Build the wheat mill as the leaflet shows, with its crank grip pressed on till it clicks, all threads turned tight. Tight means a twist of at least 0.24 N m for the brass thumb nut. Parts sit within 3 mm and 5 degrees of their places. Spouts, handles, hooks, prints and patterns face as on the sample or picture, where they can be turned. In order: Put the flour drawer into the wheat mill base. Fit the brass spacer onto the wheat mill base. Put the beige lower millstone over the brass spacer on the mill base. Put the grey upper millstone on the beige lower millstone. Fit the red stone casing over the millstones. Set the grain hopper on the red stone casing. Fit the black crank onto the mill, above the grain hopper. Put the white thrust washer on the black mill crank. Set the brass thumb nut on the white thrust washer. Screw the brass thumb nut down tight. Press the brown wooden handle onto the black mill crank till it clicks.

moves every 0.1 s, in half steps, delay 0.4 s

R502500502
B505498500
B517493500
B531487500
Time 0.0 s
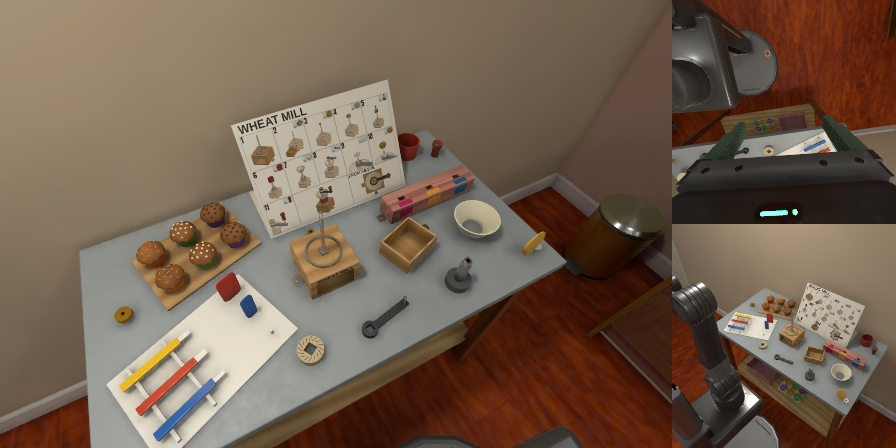C552 R490599219500600500407500462110e575509238

B542483500
B545482500
B539485500
B526490500
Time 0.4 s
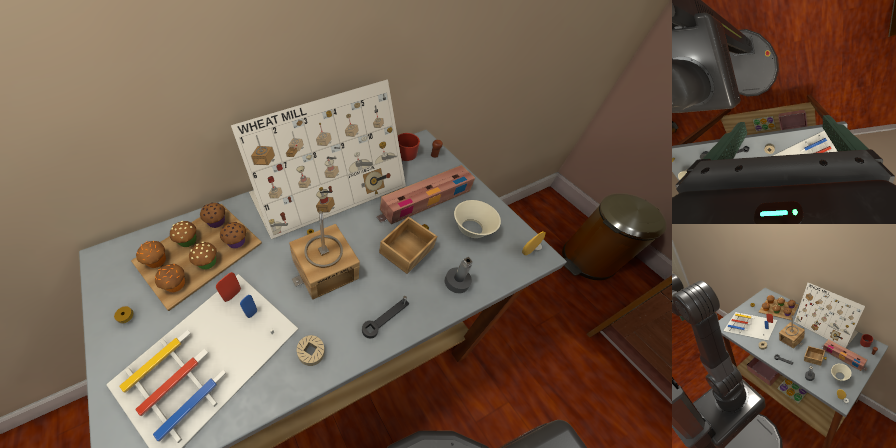C552 R490599228500600501407500462110e575509246

B511496500
hold
hold
hold
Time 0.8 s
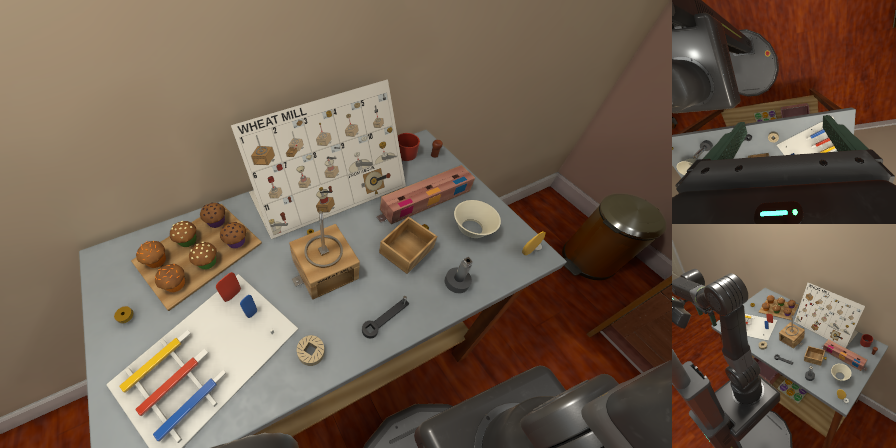C552 R490599245500600500407500462110e574509264

hold
hold
hold
hold
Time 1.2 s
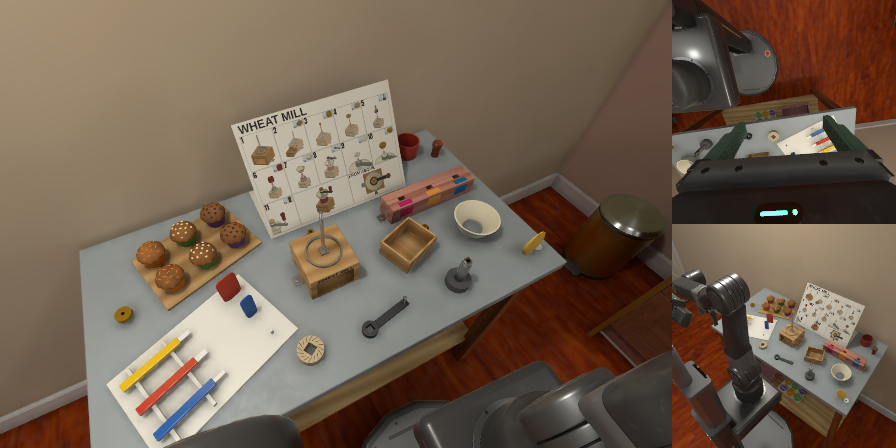C552 R490599244500600500407500462110e574509264

R506504514500496500500
R514510532500492500496
R525518554500486500500
R533526574500480500500
R537532586500474500500
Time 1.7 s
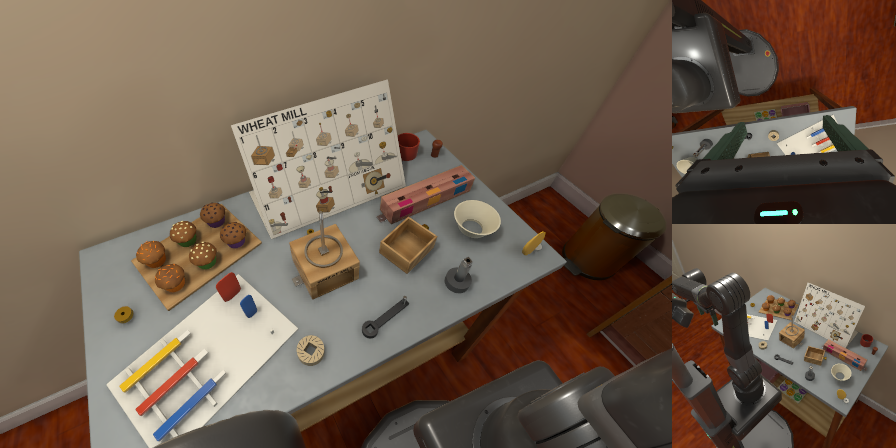C552 R490599245500600500408500462110e575509264

R539534591500470500500
R539534593502466500500
R539534595502464500500
R539534595502462500500
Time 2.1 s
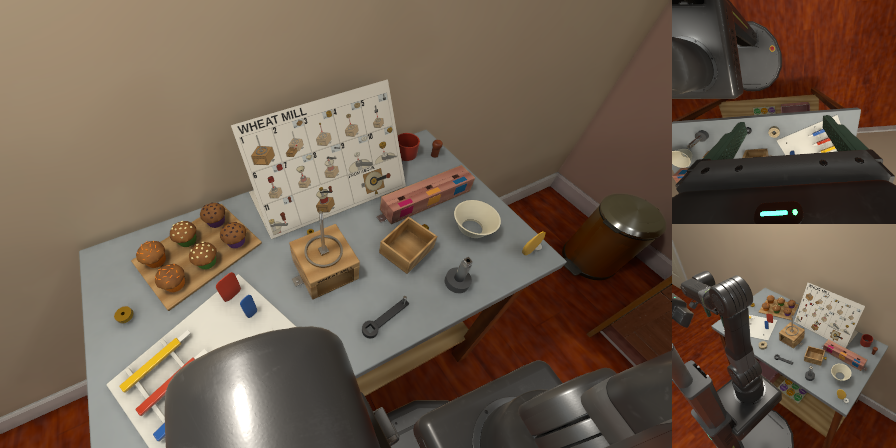C552 R496605260500600500415500448106e581510265

R539536593502460500500
R539536593502460500500
R539534595502458500500
R541534595502456500500
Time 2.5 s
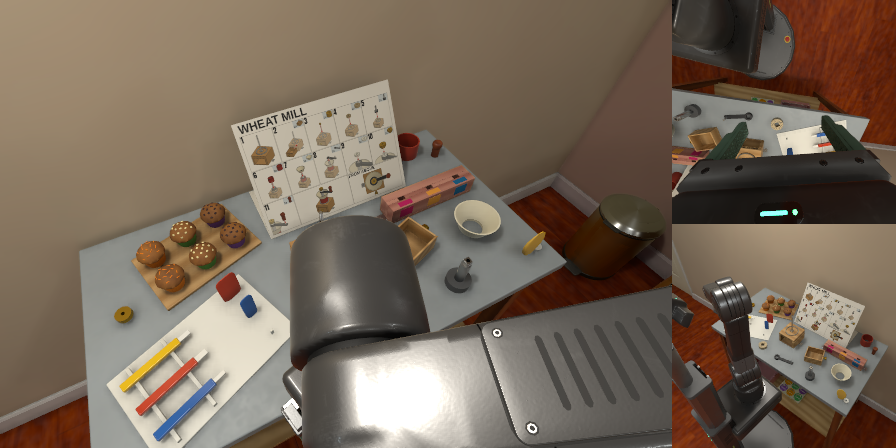C552 R504612278500600499429499430106e584510261

R541536595502456500500
R539534595502456500500
R539534595502456498500
R539534595504456498500
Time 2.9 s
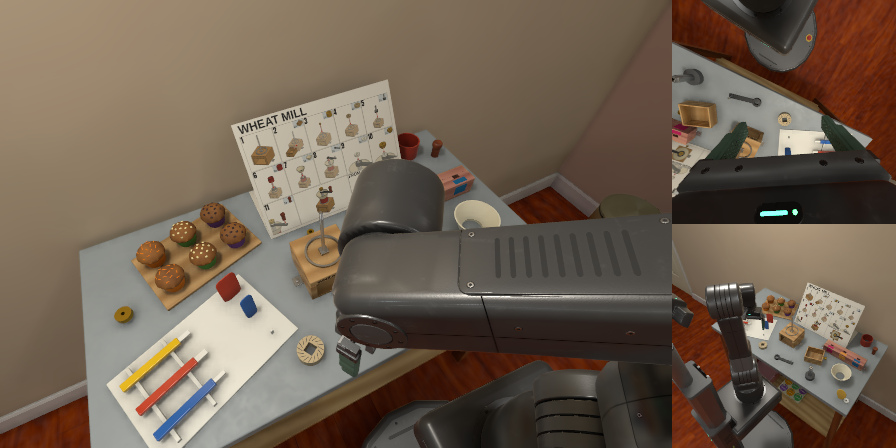C552 R512619298500600499454499411106e577510259

R539536593504454500500
R539536593502454500500
R539534595502456498500
R539534595502458498500
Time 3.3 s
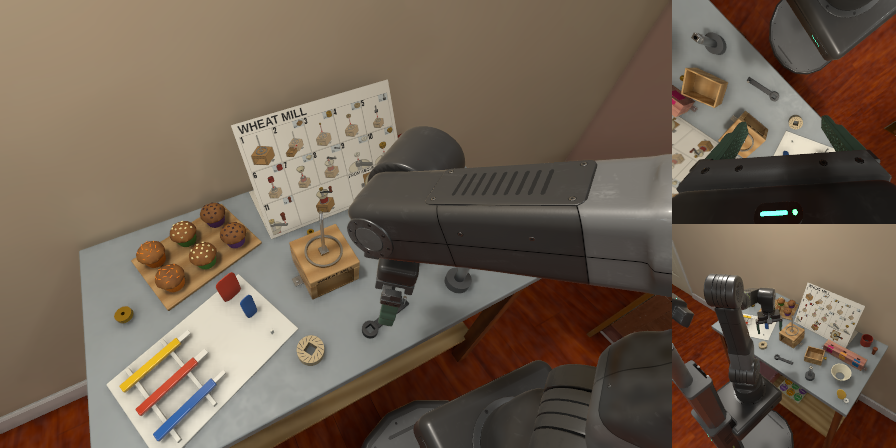C552 R521627318500600499486499401106e565509266

R539534595502460500500
R539536595502460500500
R539536593502460498500
R539534593502462498500
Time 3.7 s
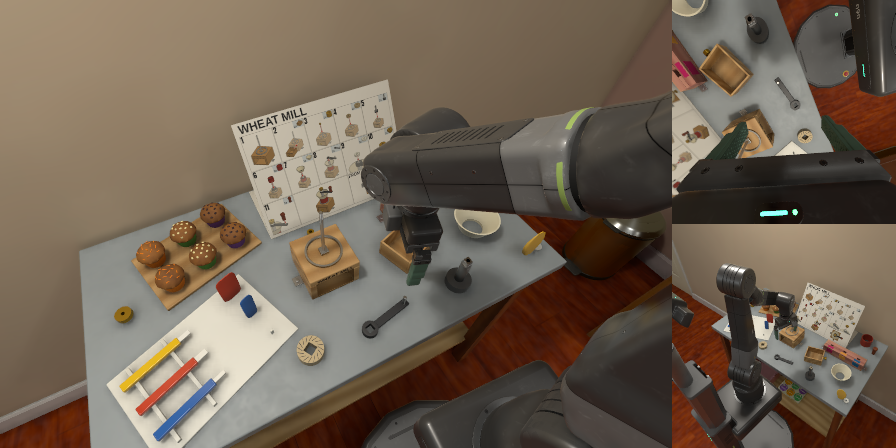C552 R530635339500600499520500402106e556512281

R539534593502466500500
R539538591502468500500
R537542588502470500500
R531548574500476500500
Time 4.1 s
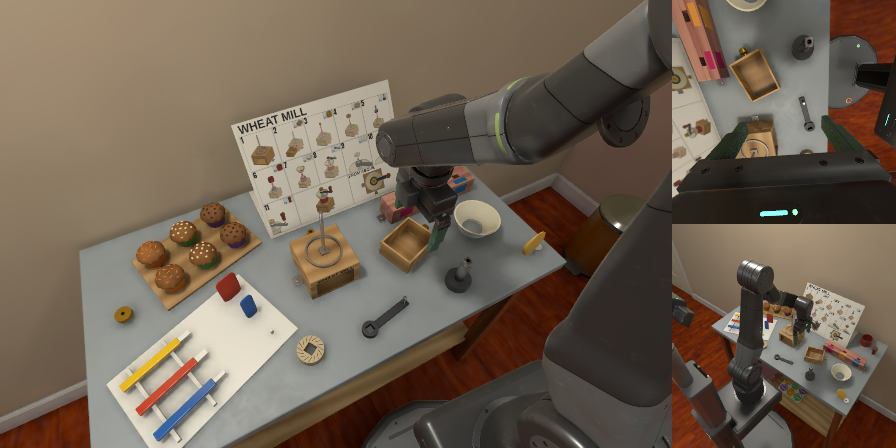C552 R538643359500600499548500412106e552518300

R525550556500484500500
R514542530502490498500
R504530508
R500516498502500500500
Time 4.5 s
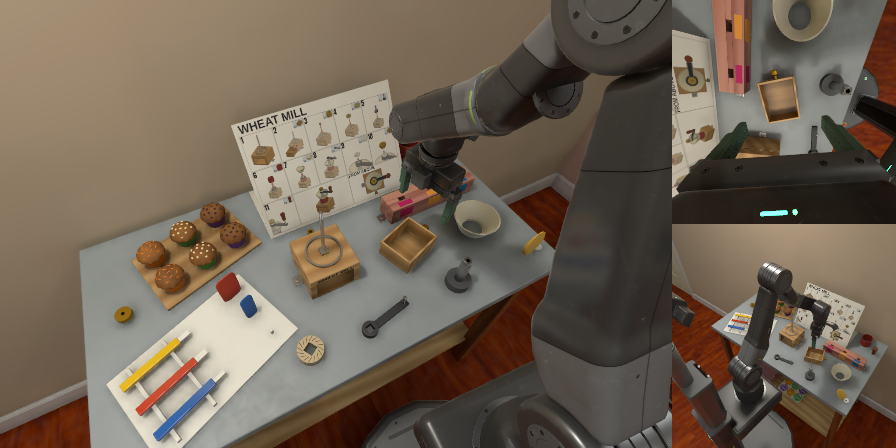C552 R546652379500600500567500426106e551527318

R500508498
hold
R500502498
hold
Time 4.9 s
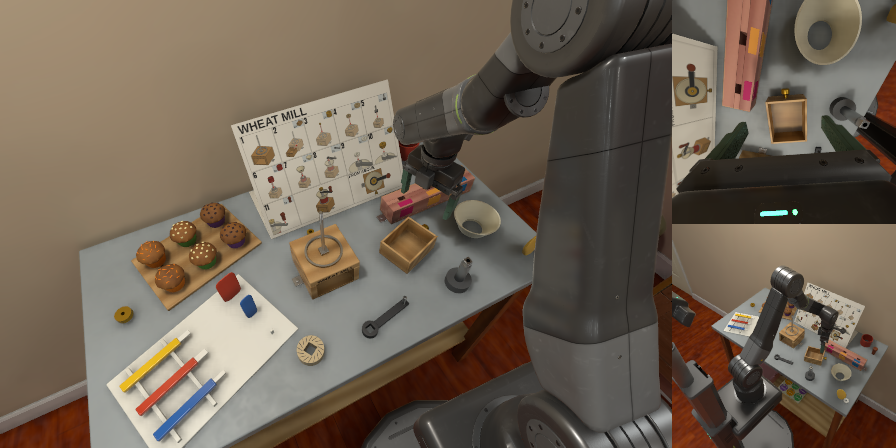C552 R549660385500600500572500430106e550531324

hold
hold
hold
hold
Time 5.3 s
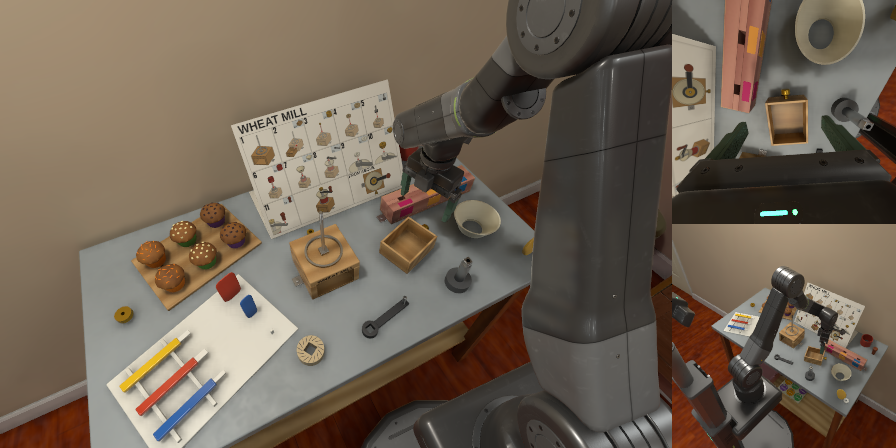C552 R549661385500600500571500430106e550532325

R500496496
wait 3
R502514498
R502534496
R504562494
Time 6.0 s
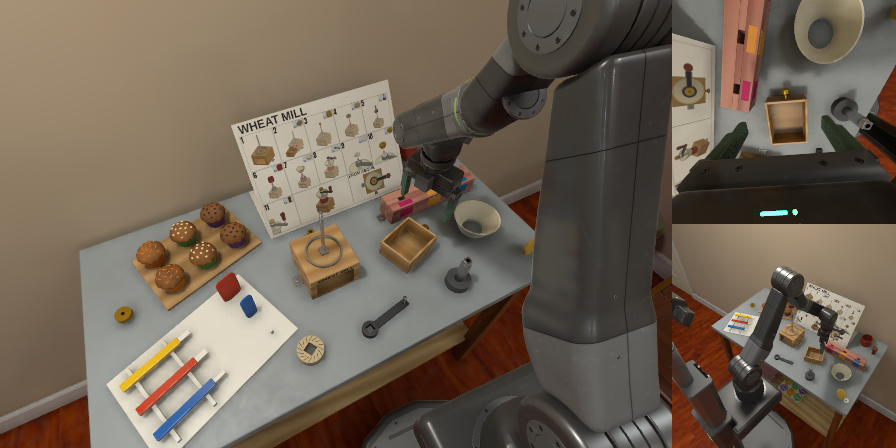C552 R549661385500600500571500430106e550531325

R506582494500502500500
R504590494
R502584494
R500562496
R500538498
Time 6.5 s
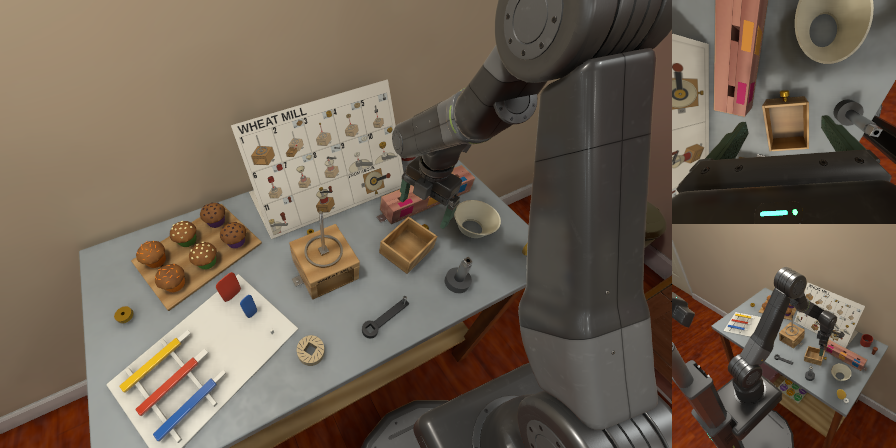C552 R549671384500600500571500430106e548538332

R500516498
hold
hold
R500498498500500500460
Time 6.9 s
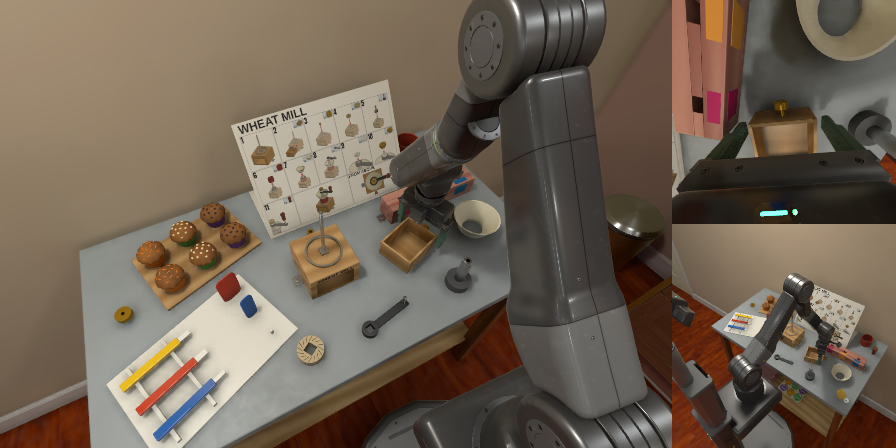C552 R550687383500600500571500429106e546547341

R500498498500500500460
R500498500500500500460
hold
R502500498
R502500498500500500460
R500498498500500500490
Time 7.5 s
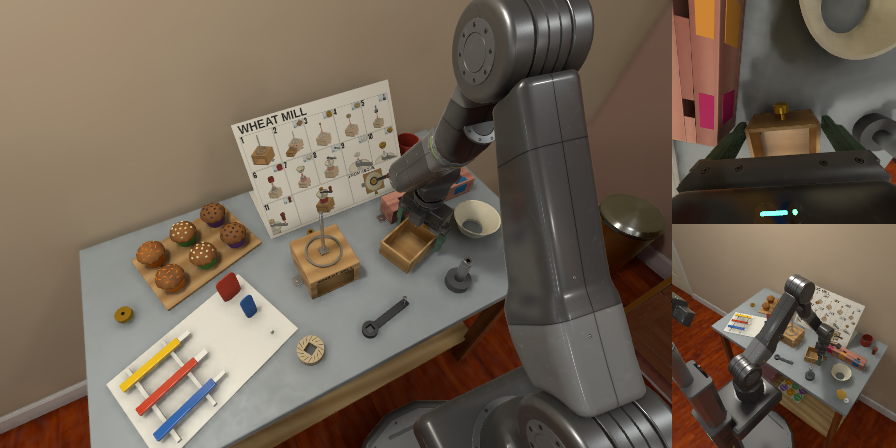C552 R550689383500600500571500429106e546548341

R500488498500500500490
R500476498500500500490
R500462498
R500452498
R500458498
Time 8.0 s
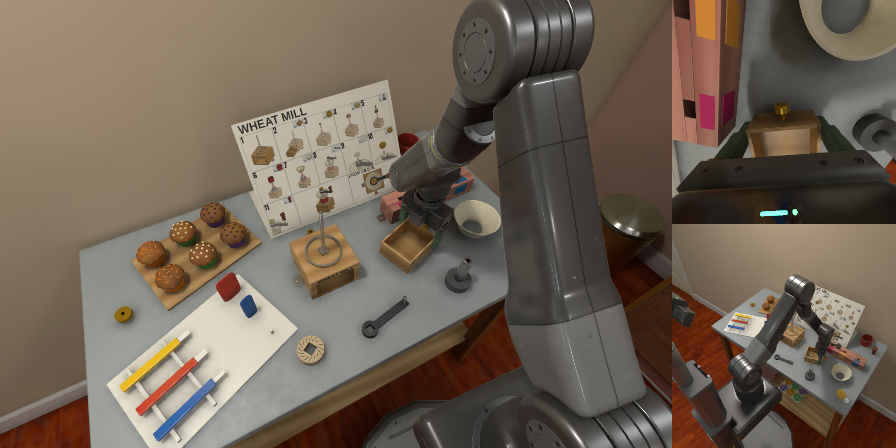C552 R550688384500600500571500429090e546547341

R500470498
R500484498
hold
hold
